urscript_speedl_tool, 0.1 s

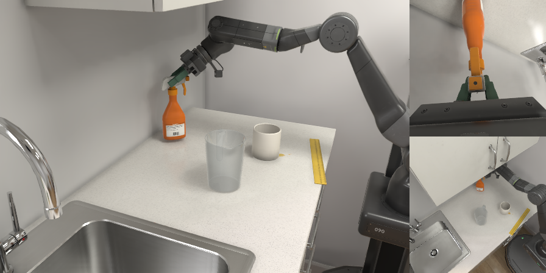R -113 341 1187, -77 59 -23, 29 0 -96, 24. Camera 558, 0 42 91, 100 0 0

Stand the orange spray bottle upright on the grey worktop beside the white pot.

speedl(in_tool([-0.031, -0.041, -0.125, 0.00, 0.00, 0.00]), a=5)
rq_move(216)
